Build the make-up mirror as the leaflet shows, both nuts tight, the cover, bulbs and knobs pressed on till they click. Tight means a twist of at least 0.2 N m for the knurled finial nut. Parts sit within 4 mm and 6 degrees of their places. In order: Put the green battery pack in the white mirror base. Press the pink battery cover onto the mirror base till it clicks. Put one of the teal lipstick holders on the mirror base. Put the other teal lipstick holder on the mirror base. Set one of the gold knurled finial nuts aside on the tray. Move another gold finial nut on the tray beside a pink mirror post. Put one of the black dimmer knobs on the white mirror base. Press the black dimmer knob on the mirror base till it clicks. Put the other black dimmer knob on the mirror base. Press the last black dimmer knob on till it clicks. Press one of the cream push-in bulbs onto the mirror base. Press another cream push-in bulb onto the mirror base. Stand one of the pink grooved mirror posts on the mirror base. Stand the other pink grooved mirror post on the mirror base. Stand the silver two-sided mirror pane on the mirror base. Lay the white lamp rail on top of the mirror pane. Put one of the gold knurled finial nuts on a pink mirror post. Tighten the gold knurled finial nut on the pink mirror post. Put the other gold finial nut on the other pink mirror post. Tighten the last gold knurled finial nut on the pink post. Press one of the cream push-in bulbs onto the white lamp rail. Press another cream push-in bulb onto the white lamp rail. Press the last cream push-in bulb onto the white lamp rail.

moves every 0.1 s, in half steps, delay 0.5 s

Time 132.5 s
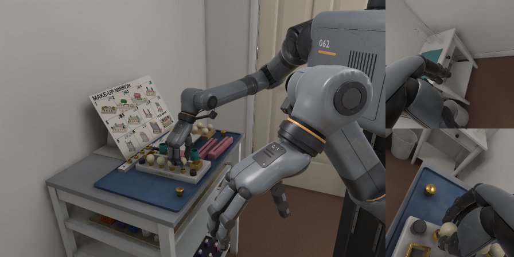C522 R487621471507599510434512426019t517528623i525564624m506564624r486543556e575561529 L519575339501600500596499527096t517513622i529394623m506393625r482393621e598593358

hold
hold
R502500499
hold
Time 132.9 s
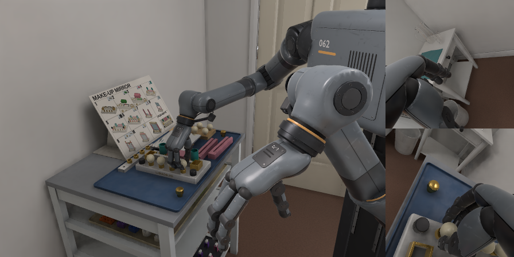C522 R487624471510599513435516426019t517528623i525564624m506564624r486543556e573562528 L519575339501600500596499527096t517513622i529394623m506393625r482393621e598593358

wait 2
R500508500
R500518500
R500520500
R503522501t504532488
R501522502t505534486i499485495m500486494
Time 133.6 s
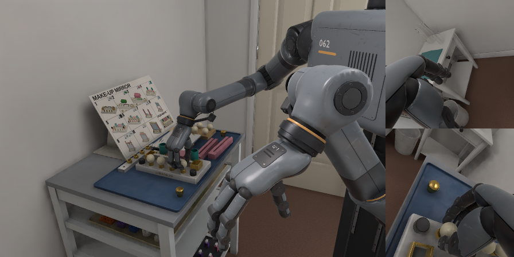C522 R487624471510599512435516426019t517528623i525564624m506564624r486543556e573562528 L519575339501600500596499527096t517513622i529394623m506393625r482393621e598593358

Rt505536485m500485494
R500510500i499484494m500484493
R500502500
R500496500
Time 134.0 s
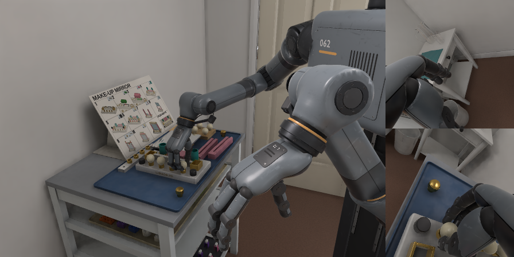C522 R487625471509599513435516426019t517528623i525563624m506564624r486543556e573563528 L519575339501600500596500527096t517513622i529394623m506393625r482393621e598593358

R500490500
R500488500t504534485m500484493
Rt504533486i499484494m500484493
Rt504531488i499485495
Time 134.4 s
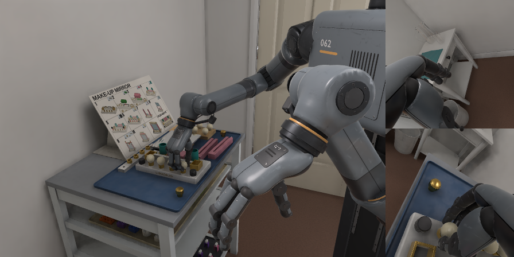C522 R487626471510599513435516426019t517528623i525562624m506564624r486543556e573563528 L520575340501600500596499527096t517513622i529394623m506393625r482393621e598593358

hold
Rt503523492i499489496m500488495
R499496498t501508498i500496499m500496499
R500498500t500499500i500501500m500501500
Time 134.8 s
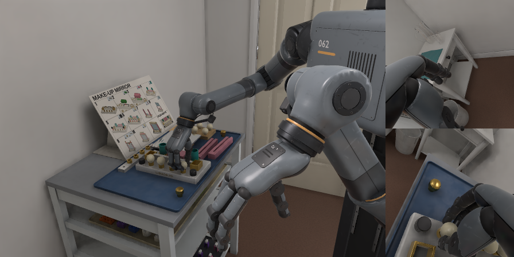C522 R487625471511599513435517426019t517528623i525563624m506564624r486543556e573562528 L519575340501600500596499527096t517513622i529394623m506393625r482393621e598593358

R500498500t500499500
Rt500499500i500501500m500501500
Rt500498499i500501499m500501499
Rt500494499i500505499m500505499r500499502
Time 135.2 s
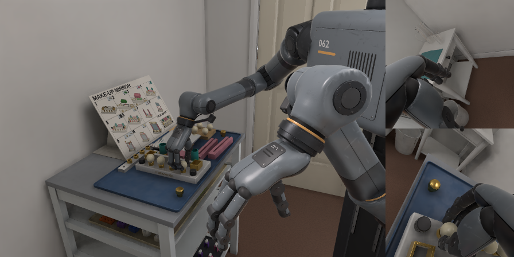C522 R487625471510599513435516426020t517528623i525564624m506565625r486543556e573562528 L519575340501600500596499527096t517513622i529394623m506393625r482393621e598593358

R501496502t500493500i501509500m500509499r500499505
R503492501t500495500m500506500r500499505
R502490499t500498501i500503501r500499506
R502490499m500499500r500499505
R500494500i500499500r500499504
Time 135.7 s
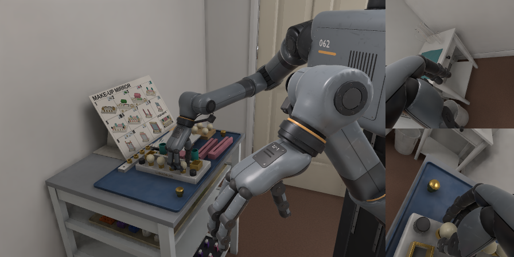C522 R487625471510599512435516426025t517525623i525567625m506567625r486543556e573562528 L519575339501600500596499527096t517513622i529394623m506393625r482393621e598593358

Rt500501500
Rr500500501
Rr500500501
hold
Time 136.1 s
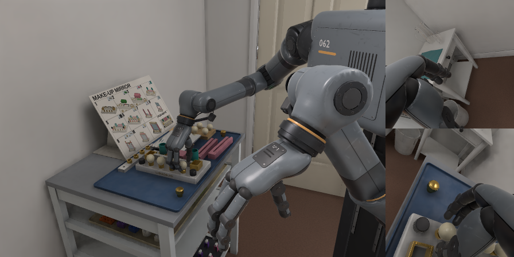C522 R487623471510599513435516426039t517519623i526575625m506574624r487541563e573561529 L519575340501600500596499527096t517513622i529394623m506393625r482393621e598593358

Rt500497500i500505501m500496498
Rt500487501i501515502m500484488
Rt500476500i502525500m500472469
Rt500472498i502523498m500477460
Rt500479497i501516497m500485467
Rm500499483
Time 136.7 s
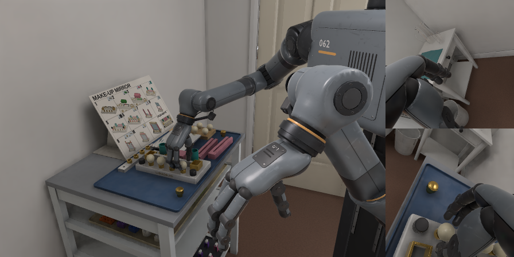C522 R487623471510599512435516426037t517520624i526574625m506573624r487540567e573561529 L519575340501600500596499527096t517513622i529394623m506393625r482393621e598593358

Rm500499492
Ri500501500
hold
Rm500500499
